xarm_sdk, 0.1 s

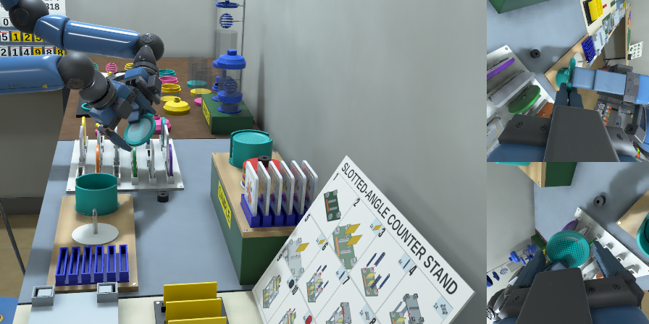R 503 -137 159, 56 44 -70, -55 -44 -71, 94. L 504 -101 166, -17 -77 -62, -56 -44 70, 8. Base. Camera 463 -1539 630, 19 91 -37, 98 -19 5
right.set_servo_cartesian([502.8, -137.3, 159.4, -134.6, 0.1, -51.6])
right.set_gripper_position(846)
left.set_servo_cartesian([503.8, -101.0, 165.5, 131.1, -20.7, -29.7])
left.set_gripper_position(71)
base.move(0.0, 0.0, 0.0)

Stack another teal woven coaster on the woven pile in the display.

right.set_servo_cartesian([505.3, -135.1, 156.0, -134.6, 0.1, -51.6])
right.set_gripper_position(484)
left.set_servo_cartesian([503.7, -100.9, 165.6, 131.1, -20.7, -29.7])
left.set_gripper_position(0)
base.move(0.1, 0.0, 0.0)
